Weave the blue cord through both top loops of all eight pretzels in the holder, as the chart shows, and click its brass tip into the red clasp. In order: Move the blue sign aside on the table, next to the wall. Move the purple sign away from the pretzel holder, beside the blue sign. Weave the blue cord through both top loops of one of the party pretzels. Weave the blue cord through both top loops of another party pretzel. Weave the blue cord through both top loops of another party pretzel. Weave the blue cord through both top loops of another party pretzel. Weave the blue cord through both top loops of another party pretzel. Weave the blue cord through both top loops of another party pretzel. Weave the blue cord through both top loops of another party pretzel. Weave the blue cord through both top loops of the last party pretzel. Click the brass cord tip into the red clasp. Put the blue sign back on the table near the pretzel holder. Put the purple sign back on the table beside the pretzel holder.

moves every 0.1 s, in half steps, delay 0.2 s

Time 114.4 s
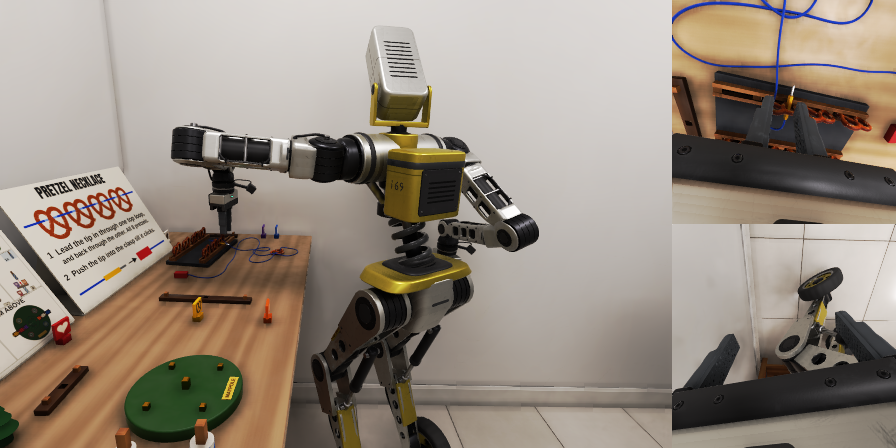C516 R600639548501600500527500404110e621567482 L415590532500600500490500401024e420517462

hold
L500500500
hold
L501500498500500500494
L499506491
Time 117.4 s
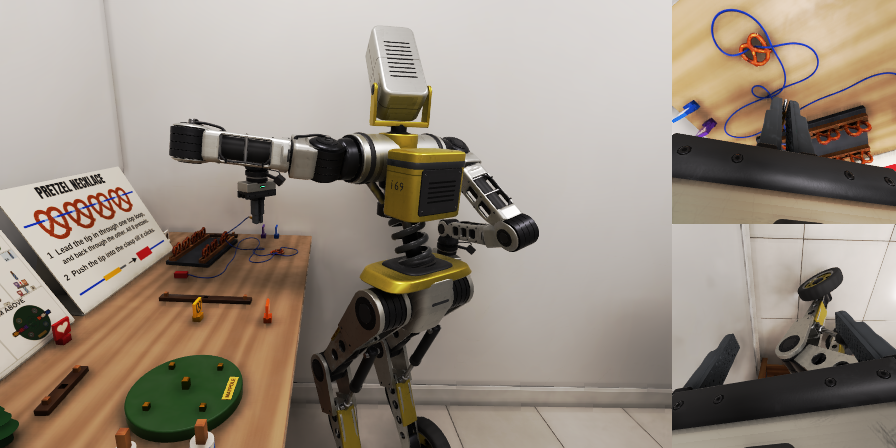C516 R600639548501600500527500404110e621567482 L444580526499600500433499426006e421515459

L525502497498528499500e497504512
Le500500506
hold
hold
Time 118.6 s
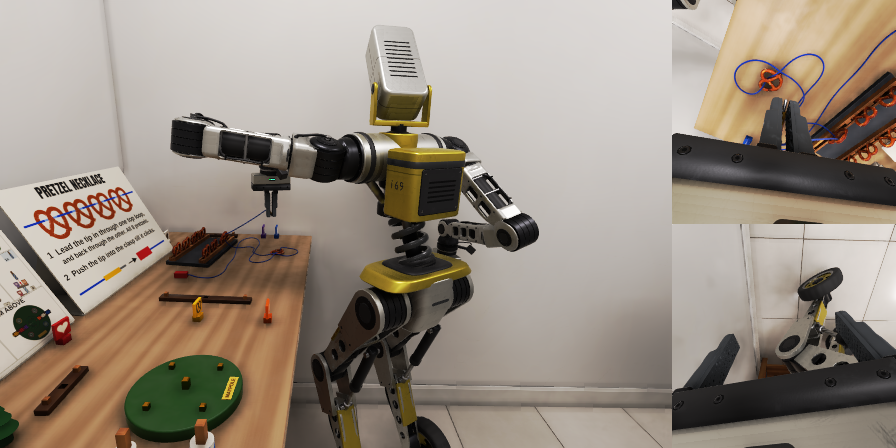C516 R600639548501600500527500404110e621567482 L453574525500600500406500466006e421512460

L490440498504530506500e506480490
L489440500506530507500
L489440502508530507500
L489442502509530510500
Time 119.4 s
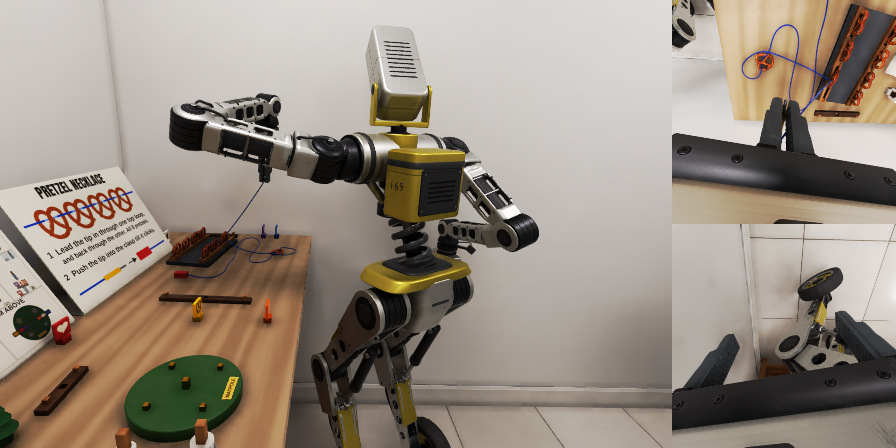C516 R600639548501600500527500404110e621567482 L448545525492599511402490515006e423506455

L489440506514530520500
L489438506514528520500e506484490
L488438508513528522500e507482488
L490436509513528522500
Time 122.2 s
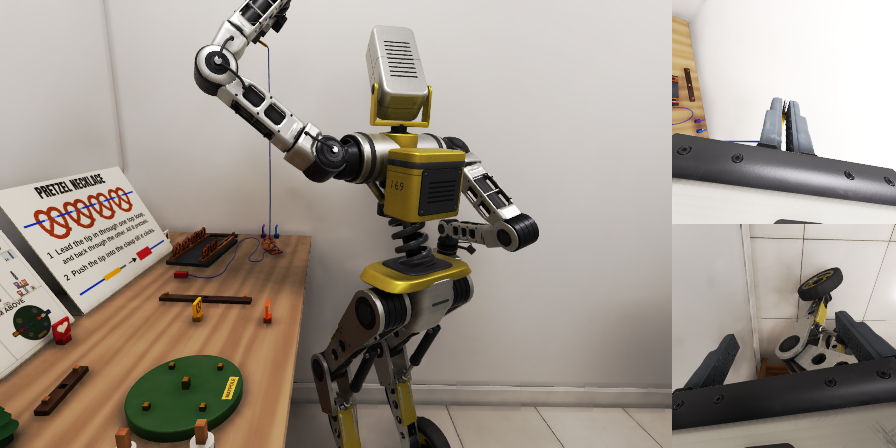C516 R600639548501600500527500404110e621567482 L441448535449545573534433566006e436477461

hold
hold
hold
hold
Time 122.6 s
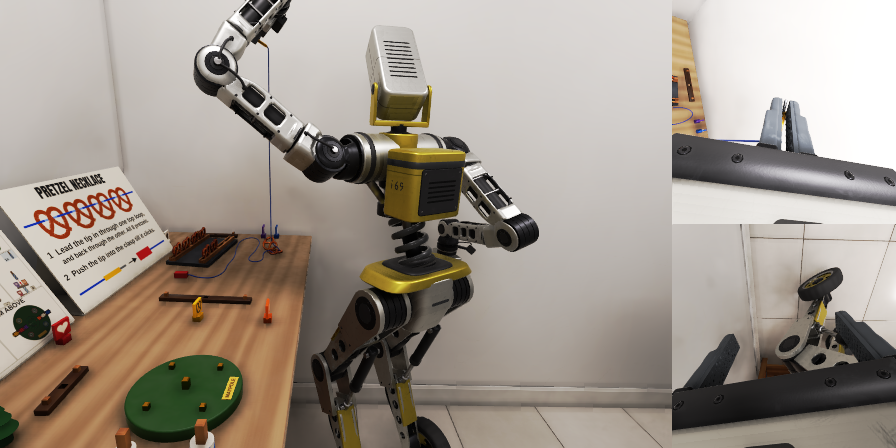C516 R600639548501600500527500404110e621567482 L441448535449545573534433565006e436477461

hold
hold
L500536500492500493500
L501576498483498483500e487520490
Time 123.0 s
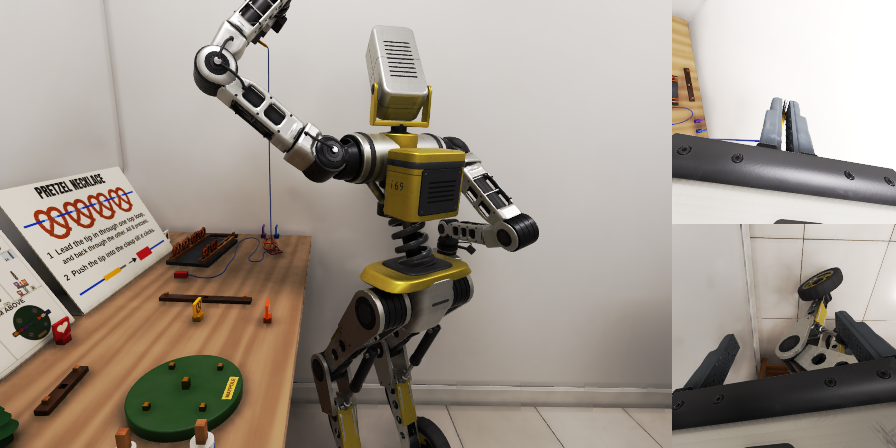C516 R600639548501600500527500404110e621567482 L441448535449545573534433565006e436477461

L499608497478496479500e480532486
L502628494478498480500e474544483
L504638495478498480500e472550483
L504636495476498480500e476550484
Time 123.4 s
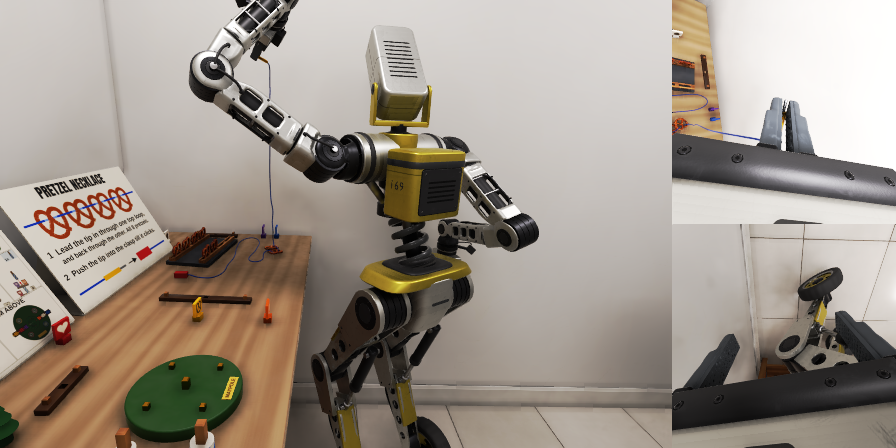C516 R600639548501600500527500404110e621567482 L441462534453557567526436572006e433482459

L504636495476498480500e480548486
L502636494478498480500e482550486
L502636494477496482500e484546487
L501634496477498482500e488542491
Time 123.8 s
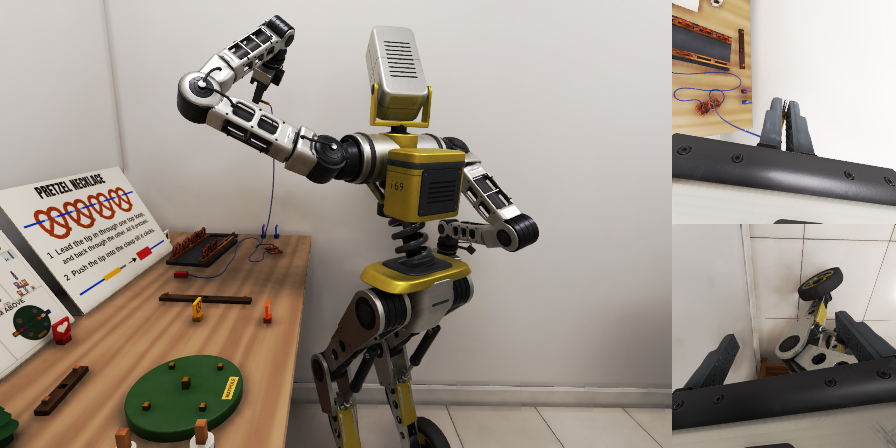C516 R600640548501600500527500404110e621567482 L442493533461574555517446583006e427493455

L496632505477498482500e489540496
L487630512477498482500e490536509
L475624525477498482500e488530519
L467620534477496482500e488522530
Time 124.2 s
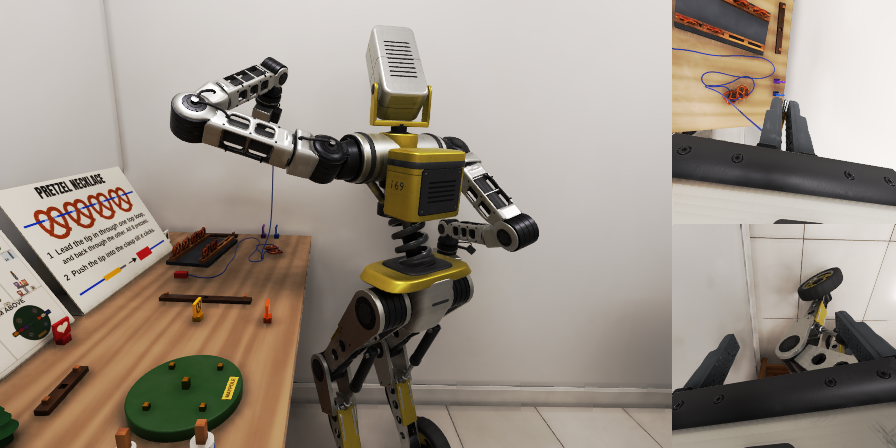C516 R600639548501600500527500404110e621567482 L442519533470585543509458590006e424503453

L463618539476496484500
L462616543476498484500
L459614544478498485500
L458612542477498487500
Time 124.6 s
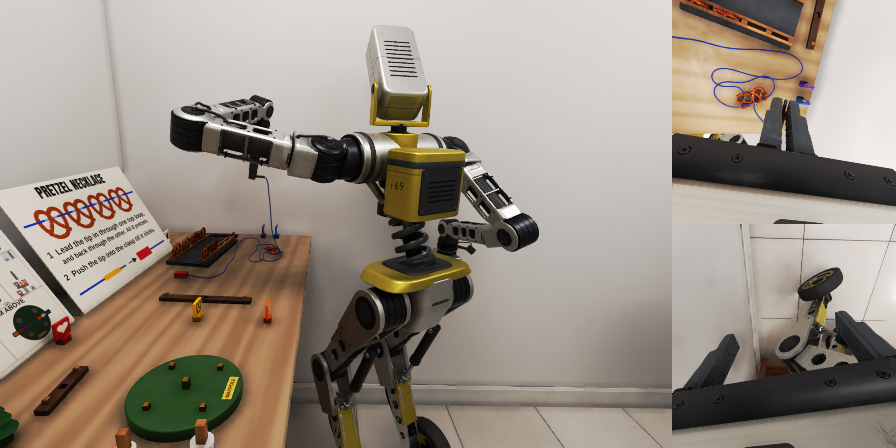C516 R600640548501600500527500404110e621567482 L435549540483596523501477597006e422508459

L452612535477498487500e497526568
L442608527481498488500e500530565
L431600516490498494500e501530541
L424588507
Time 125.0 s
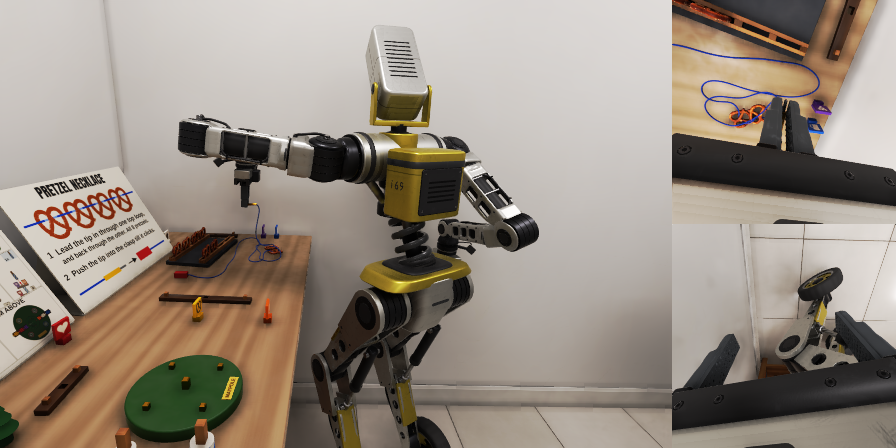C516 R600639548501600500527500404110e621567482 L426575548495600505498495600006e420514474

L418566502
L414544501
L420526501
L429514500
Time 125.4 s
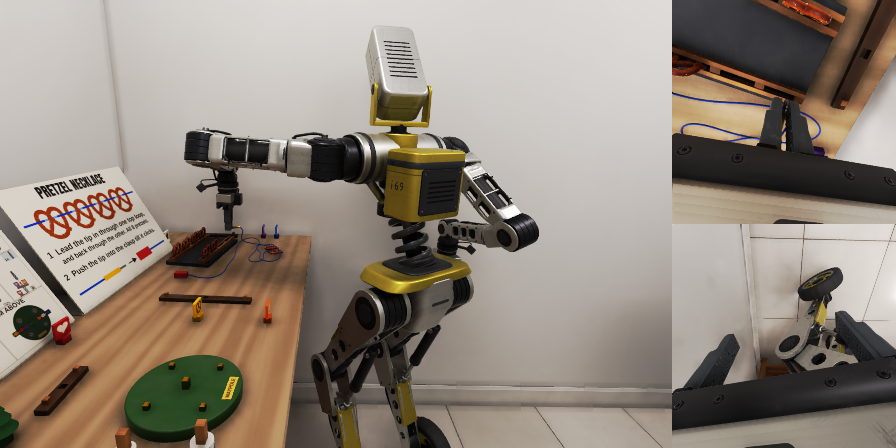C516 R600639548501600500527500404110e621567482 L410595549498600499497501600006e420521480

L439508502
L450508502500500500500
L463514501
L470520499
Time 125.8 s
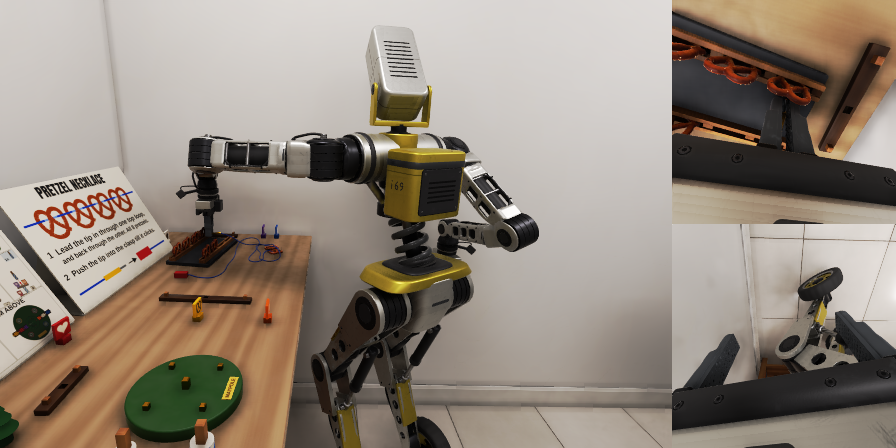C516 R600639548501600500527500404110e621567482 L394599549498600500497500600006e421525484

L477522499
L481520499500498504511
L487522499
L489522502501500503500
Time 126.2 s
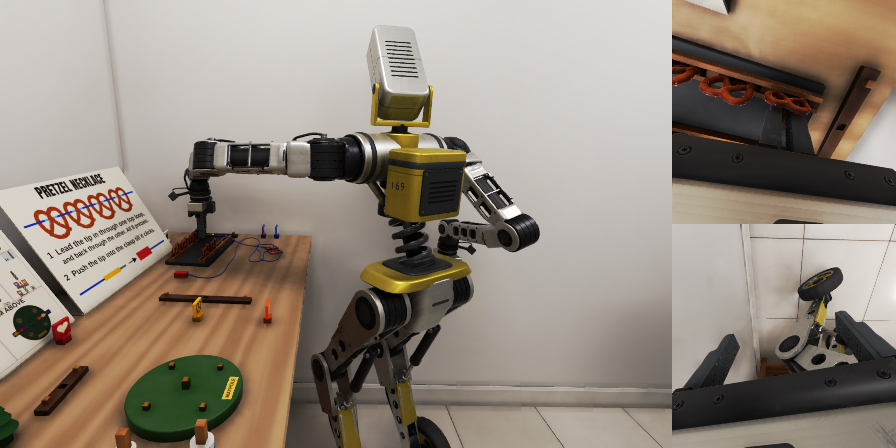C516 R600640548501600501527500404110e622567482 L389601549499600500497500600006e421527487

hold
L495520502
L507520503
L525518503500500500500
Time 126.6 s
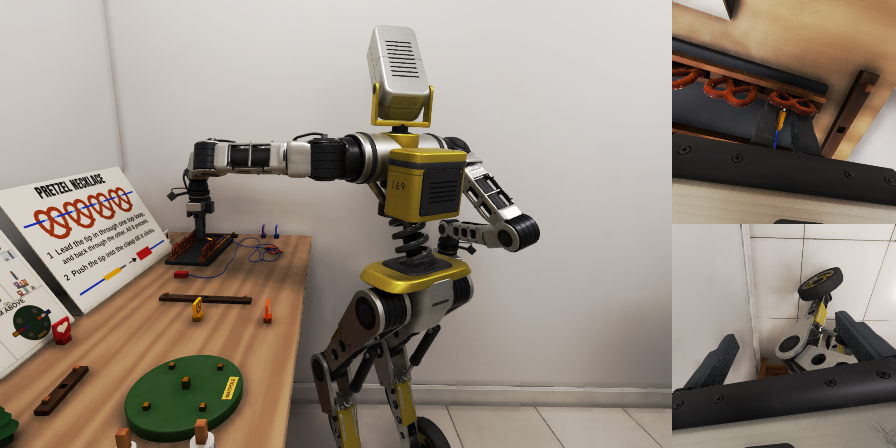C516 R600640548501600501527500404110e621567482 L389601549499600500497500600016e421527487

L540518503500500496500e498492495
L548520504e498498493
L532516502e499504497
hold
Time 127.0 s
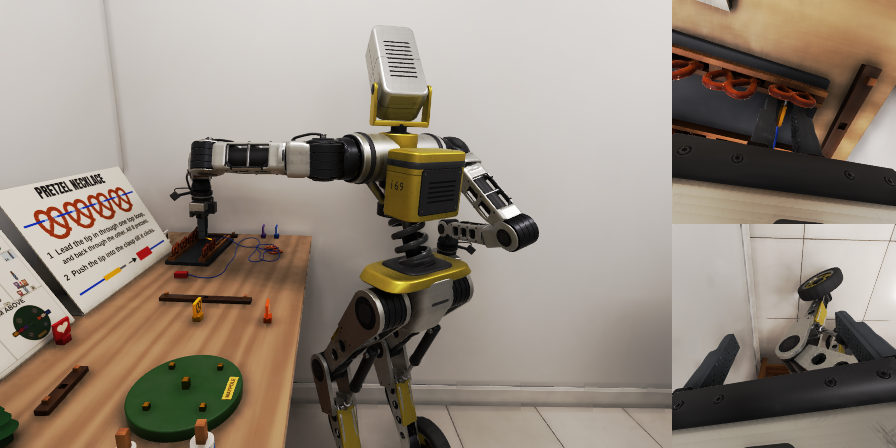C516 R600639548501600501527500404110e621567482 L392601549498600500497500600017e421526486

hold
hold
L500500500500496500500
L500500500500492500483
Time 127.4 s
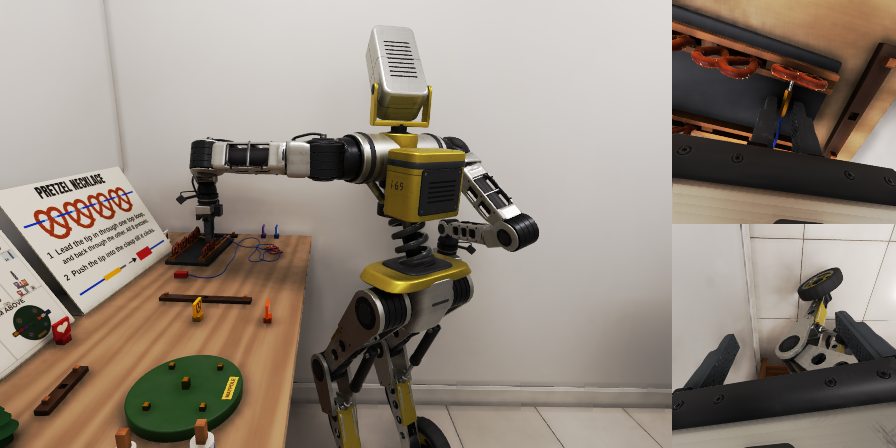C516 R600639548501600500527500404110e621567482 L396603549499600500497500600017e421526485

L500500500500492500500
hold
hold
L503500499501500498500
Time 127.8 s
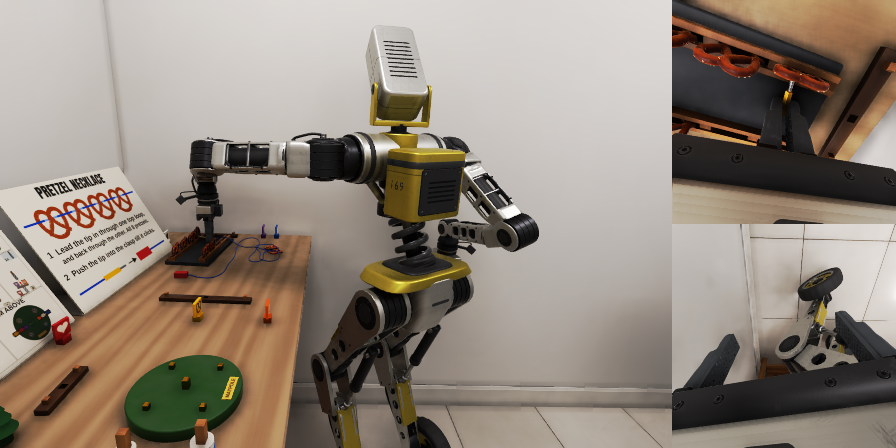C516 R600639548501600500527500404110e621567482 L396603549500600500493500600006e421526485

L511498500500500494500
L519496501501504487500
L519498497501514475500
L513500490500520466500
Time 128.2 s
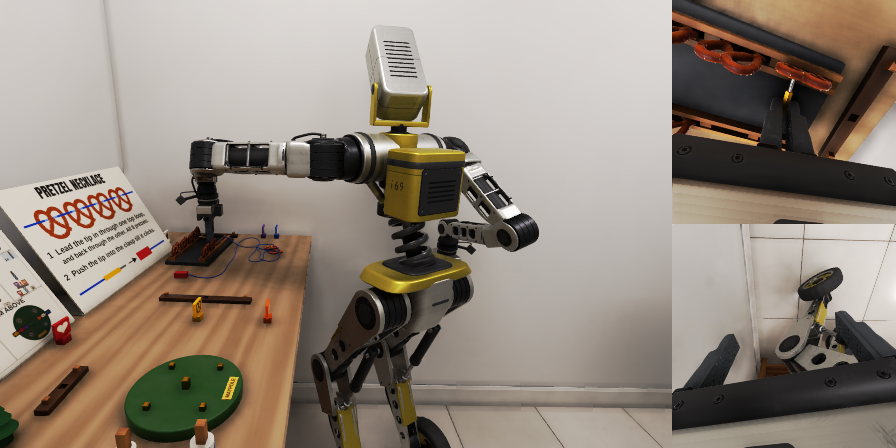C516 R600639548501600500527500404110e621567482 L397603549502600500492500600006e421526485

L507502494499516476500
L503502499499506491512
hold
hold
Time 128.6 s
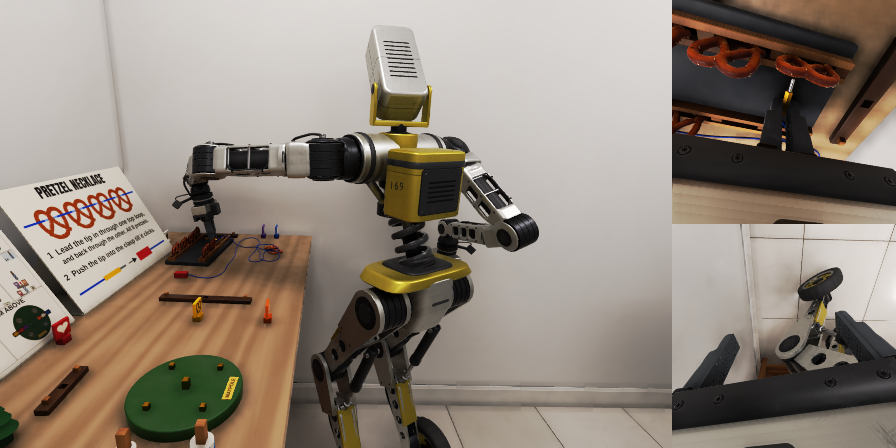C516 R599639548501600500527500404110e621567482 L400603548521598499504500600006e421529487

hold
L500500500500500504500
L502498501500500515500
L503498499501500526500
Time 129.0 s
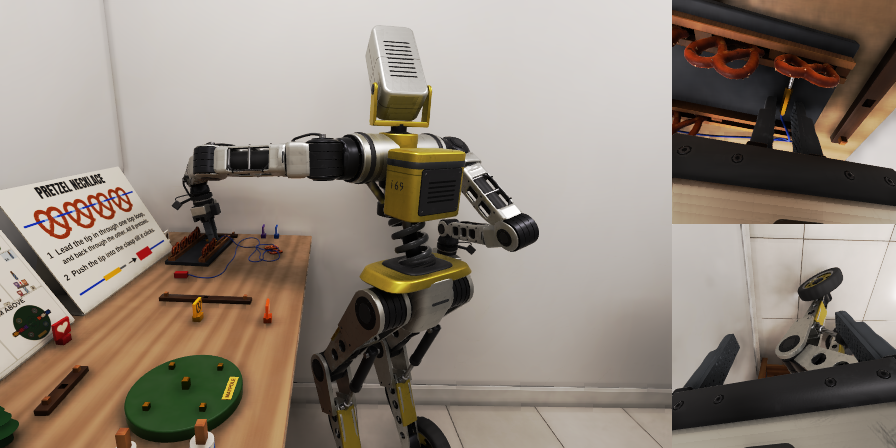C516 R600639548501600500527500404110e621567482 L400603548521598499504500600018e422529488

L504500500502500527500
L506502500502500522500
L504502501501500513500
hold
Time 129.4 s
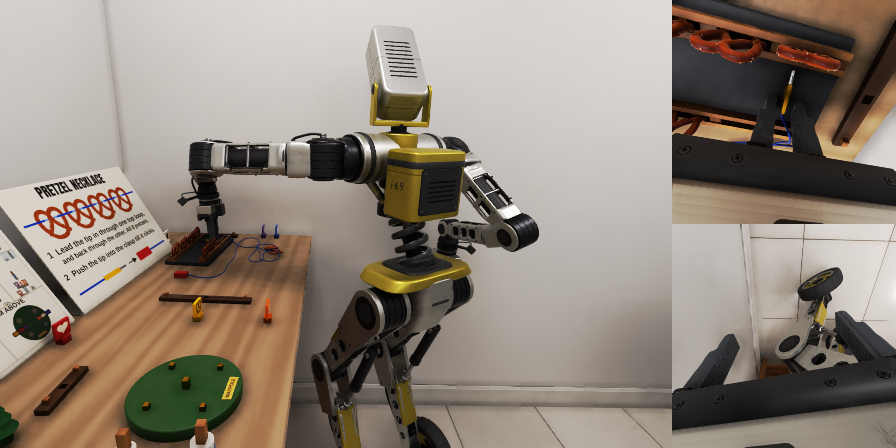C516 R600639548501600500527500404110e621567482 L400603548506600500504500600018e420527483

L500500500
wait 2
L503502499
L504502500500498500482
L503502499500496500500
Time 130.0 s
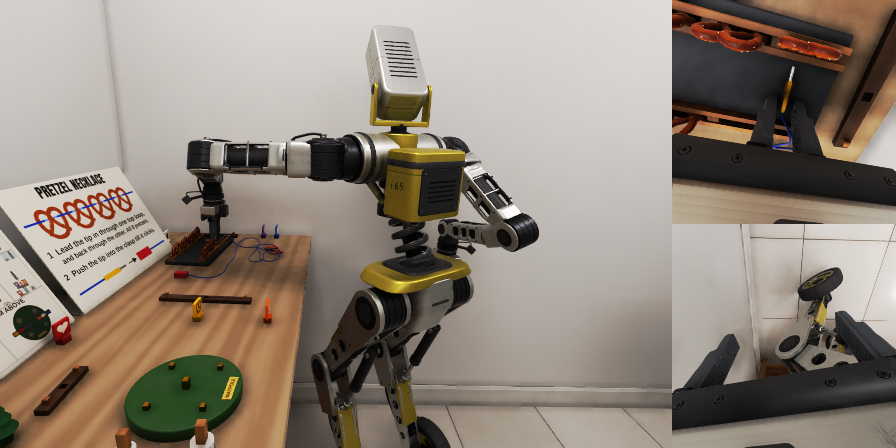C516 R600639548501600500527500404110e621567482 L401603548500600500504500600018e420526482

hold
hold
L501498498
L500484478500504500500e495486479
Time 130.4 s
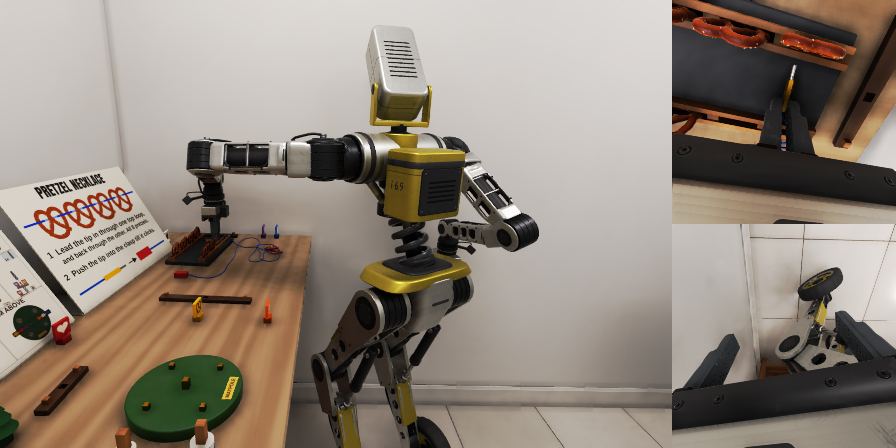C516 R600639548501600500527500404110e621567482 L402603548500600500502500600006e420526482

L502468456500506500500e493476452
L517468445
L538478448
L563490466
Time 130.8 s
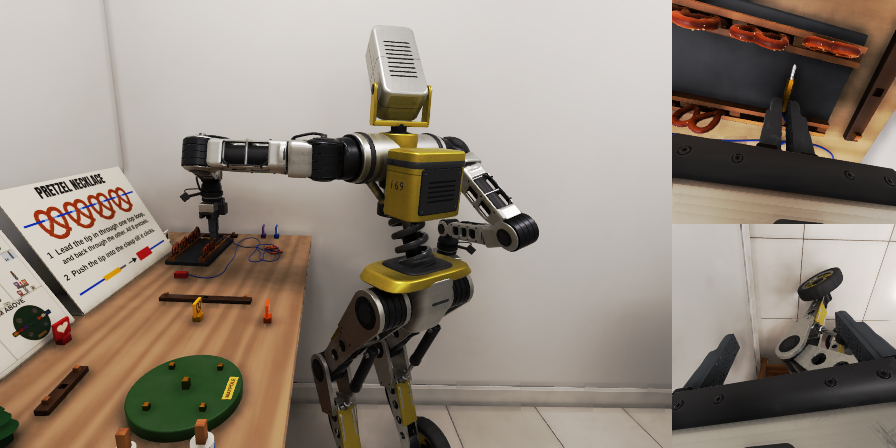C516 R600639548501600500527500404110e621567482 L402600543499600500504500600006e419523476

L580496482
L575498480
L555498468
L527498453
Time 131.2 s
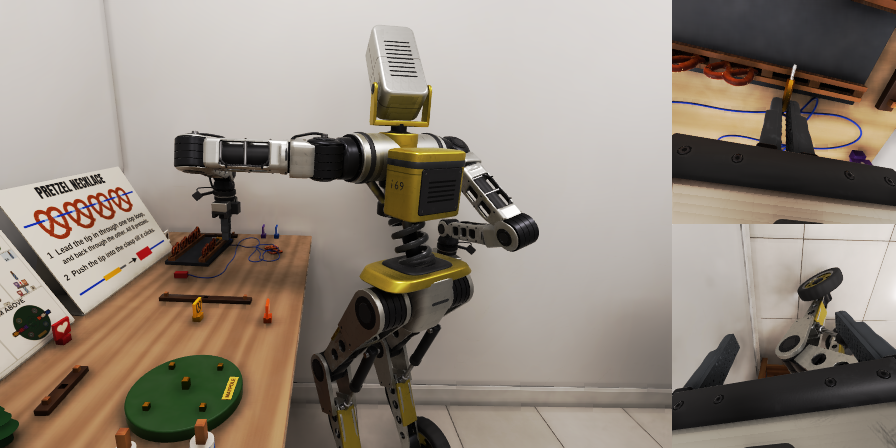C516 R600639548501600500527500404110e621567482 L414597535499600500505500600006e419522466

L505500444
L496500455
L495500474
L497500490
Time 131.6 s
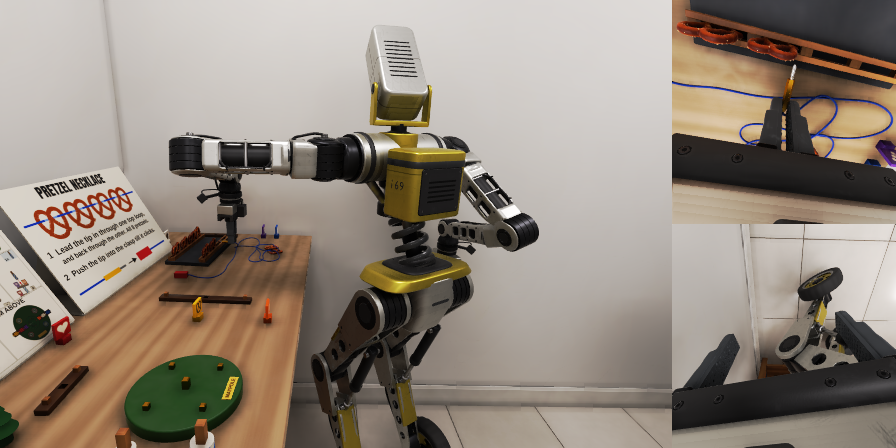C516 R600639548501600500527500404110e621567482 L422596524500600500504500600006e421522456

L499500497
hold
hold
L487500501
L473502502
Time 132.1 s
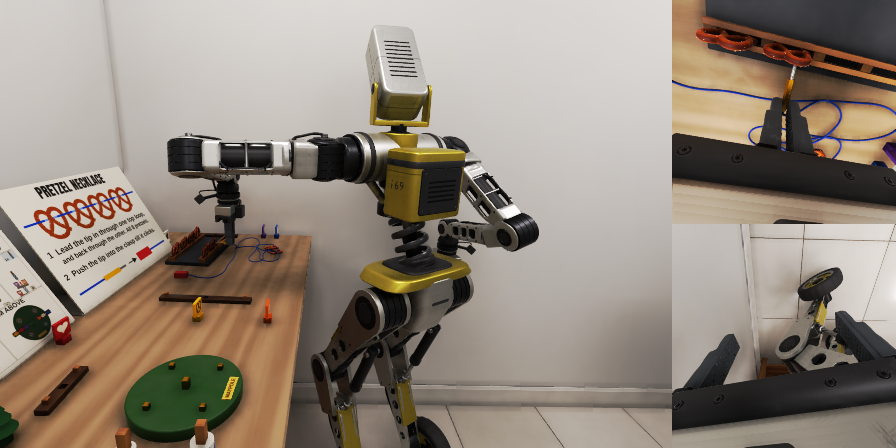C516 R600639548501600500527500404110e621567482 L421596522500600500505500600006e421523453

L471502504
L473500502
L473500502
L475500503
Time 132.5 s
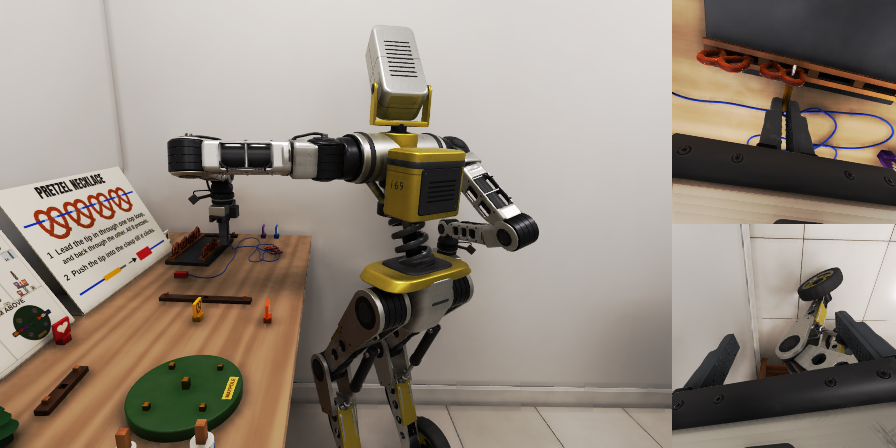C516 R600639548501600500527500404110e621567482 L416597523500600500504500600006e421523453

L482502502
L489502500
L496502500
L497502501500498500511
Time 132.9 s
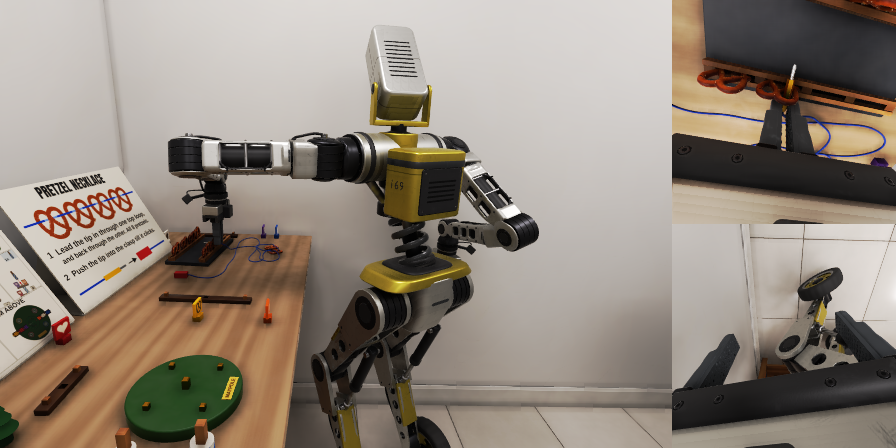C516 R600639548501600500527500404110e621567482 L411597523500600500505500600006e421523454

L500500500
L500500500500500500500
hold
L500498500
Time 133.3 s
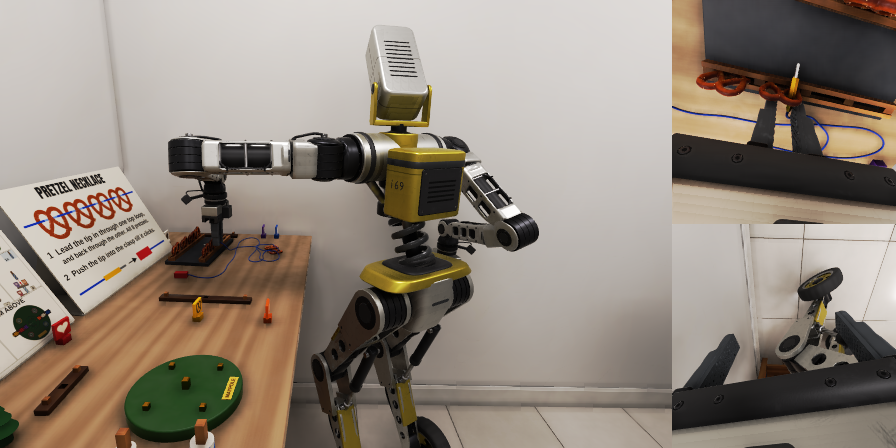C516 R600639548501600500527500404110e621567482 L411597523500600500504500600017e421523454

L503484499
L503468499
Re501500498 L497462501e501486496
L491466501500500500507
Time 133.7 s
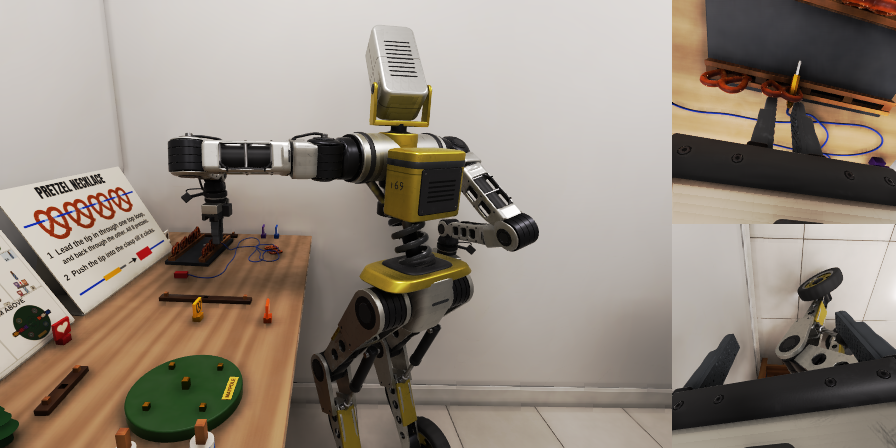C516 R600639548501600500527500404110e621567482 L411595523500600500504500600017e421523454

L473480504
L455494506
L459504505
L473512502
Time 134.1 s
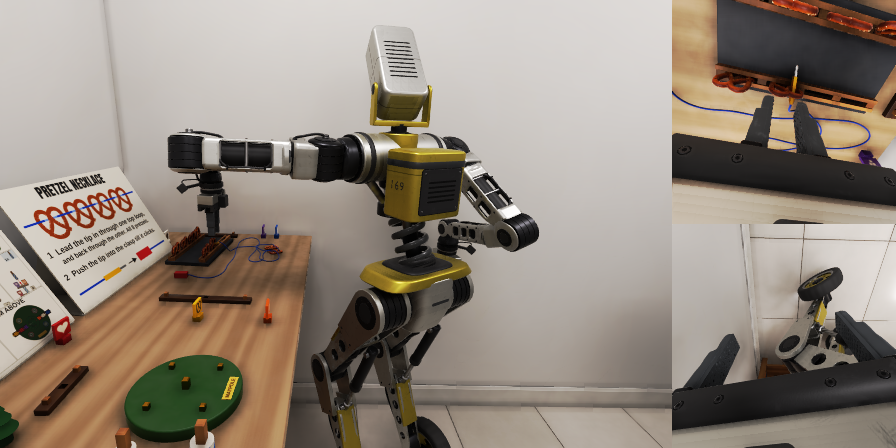C516 R600639548501600500527500404110e621567482 L407589524500600500504500600024e421521454

L487522501
L496530500
L500520500
hold
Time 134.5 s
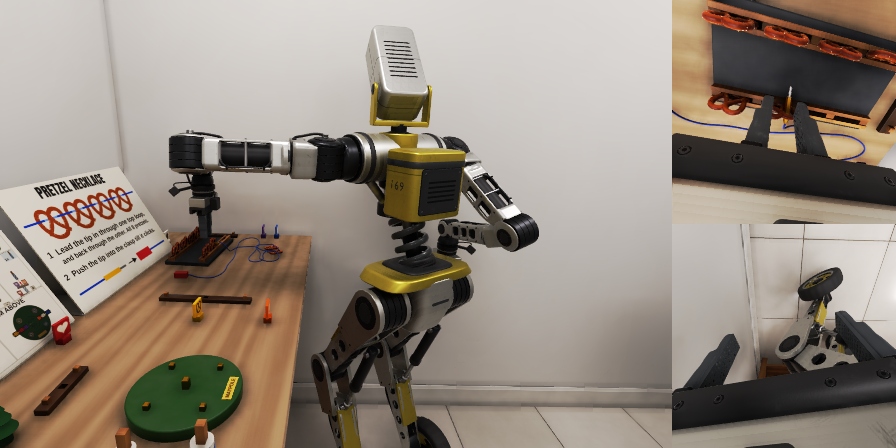C516 R600639548501600500527500404110e621567482 L402591524500600500504500600024e421521456

hold
L501506509500500500493
L500514515
L500528511
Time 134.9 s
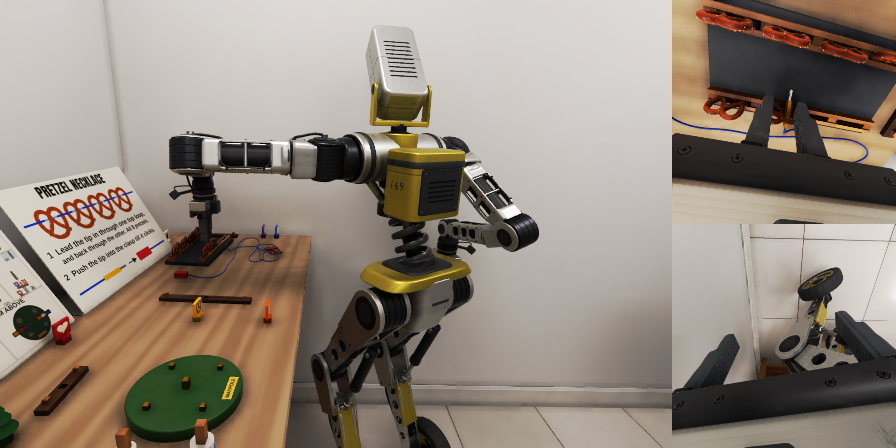C516 R600639548501600500527500404110e621567482 L402594524500600500504500600023e421522456

L501536503
L500528500
L500512500500500500482
hold
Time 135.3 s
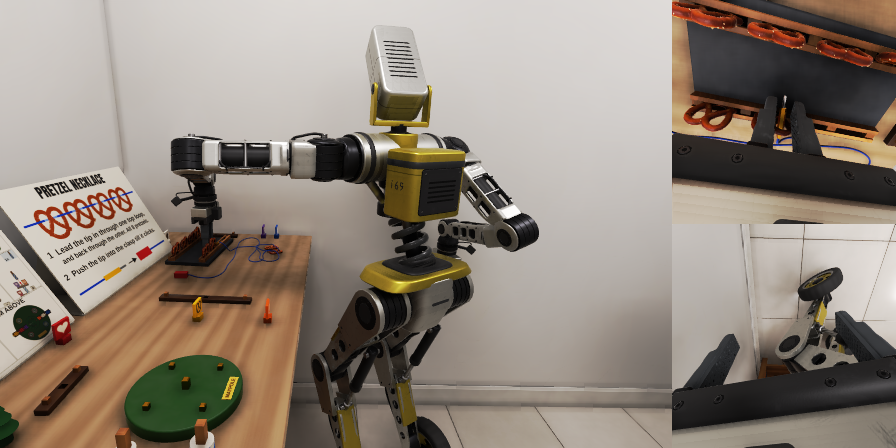C516 R600639548501600500527500404110e621567482 L402599526500600500504500600017e420523460

hold
hold
L497502501
L489500502
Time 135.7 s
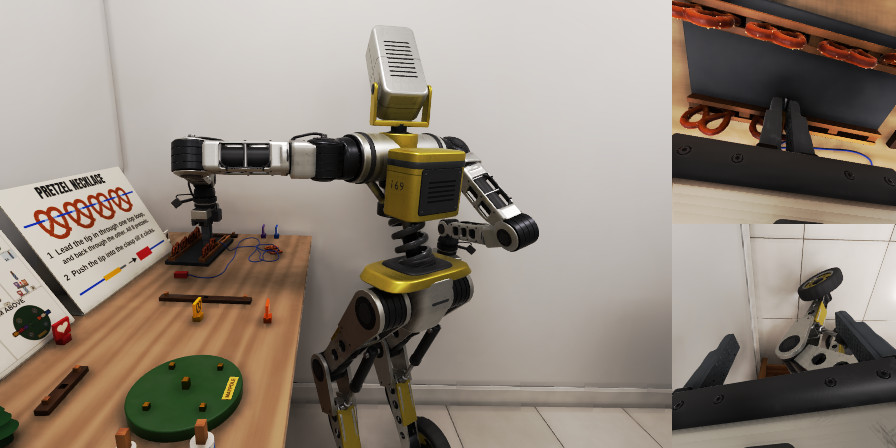C516 R600639548501600500527500404110e621567482 L402601526500600500504500600006e420524460

L480498501
L471498502
L465500501500500504500
L465506497501500520500
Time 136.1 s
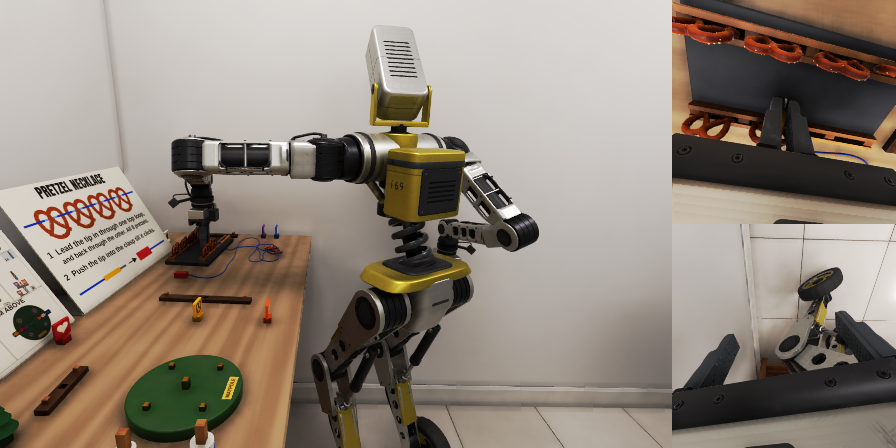C516 R600639548501600500527500404110e621567482 L400601526500600500504500600006e420524461

L470510495502500533500e499494491
L483510495501500524500
L494506500501500509511
hold
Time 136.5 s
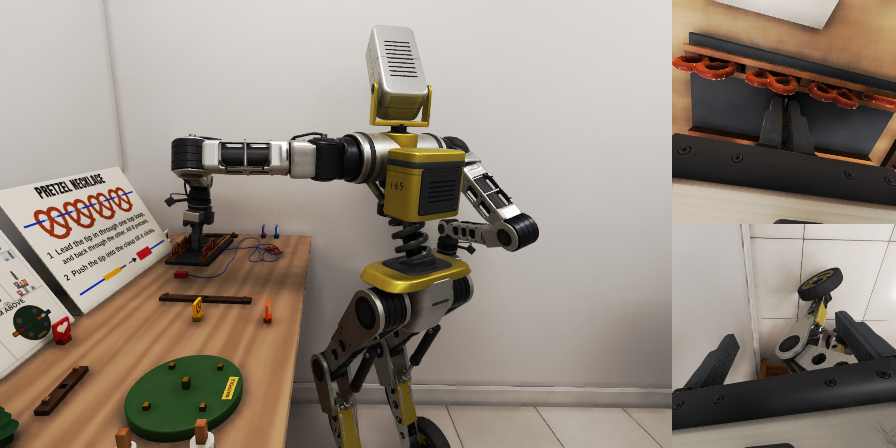C516 R600639548501600500527500404110e621567482 L392602526485599500504500600006e420523461

L500502500
hold
hold
hold
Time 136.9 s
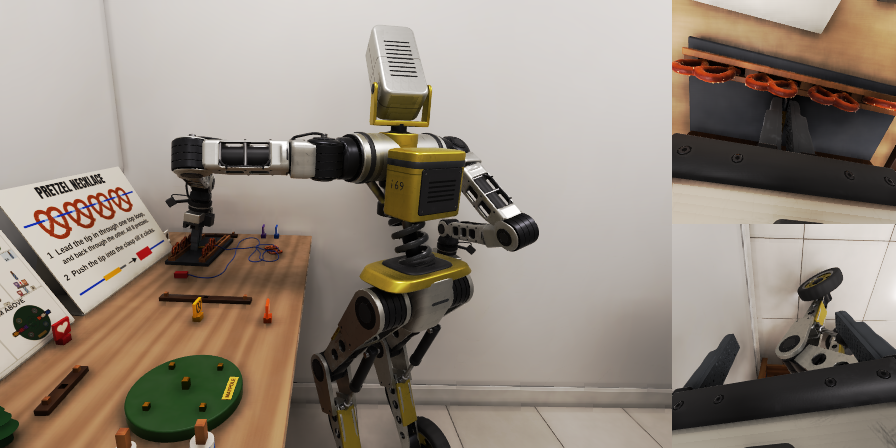C516 R600639548501600500527500404110e621567482 L392603526483599501504500600006e420523460

L502500501501500498500
L517498500500500489500
L531498497499500480500
L536500497498500478500
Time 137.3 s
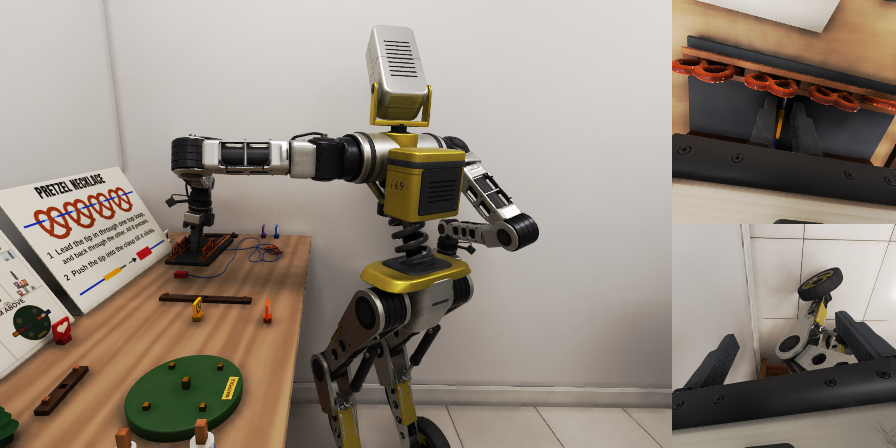C516 R600639548501600500527500404110e621567482 L392603526485599501504500600017e420523461

L535502499499500480500
L522502500500500489500
hold
hold
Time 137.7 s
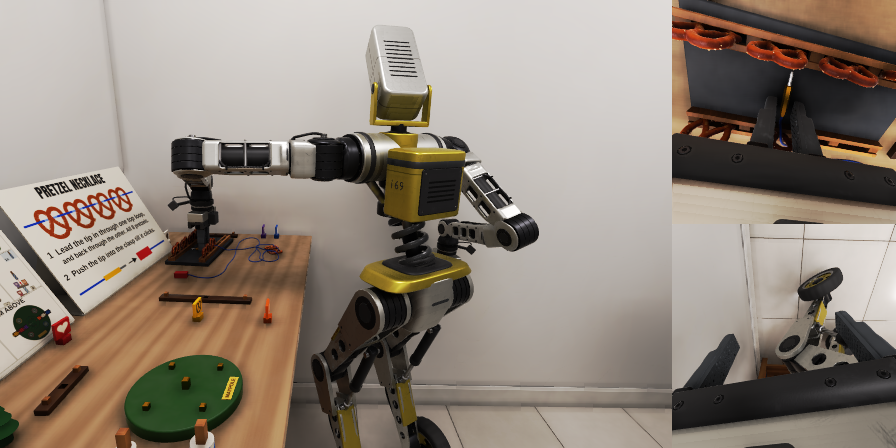C516 R600639548501600500527500404110e621567482 L400603525499600500504500600017e420524460

hold
L504500500500498500500
L508502501500494500500
hold
L502500501500498500482
